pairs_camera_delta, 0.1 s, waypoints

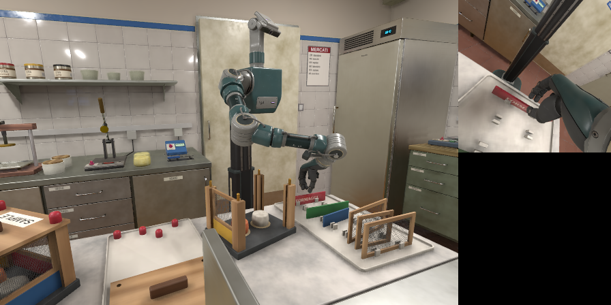R 316 144 965, 0 97 26, -33 -25 91, 16, tips 15 31 125, 24 62 126, 6 62 125, -10 41 66, -22 39 59. Base. Camera 406, -2 -98 -19

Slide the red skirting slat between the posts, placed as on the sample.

position x=+0 y=+28 z=+6 rotation rx=-0.1 ry=+0.5 rz=+0.1 grip=+1 thumb thumb_x=-1 thumb_y=+0 thumb_z=+0 index index_x=+0 index_y=+0 index_z=+0 middle middle_x=+0 middle_y=+0 middle_z=+0 ring ring_x=+0 ring_y=+0 ring_z=+0 little little_x=+0 little_y=+0 little_z=+0 | base forward=+0 left=+0 turn_left=+0.0
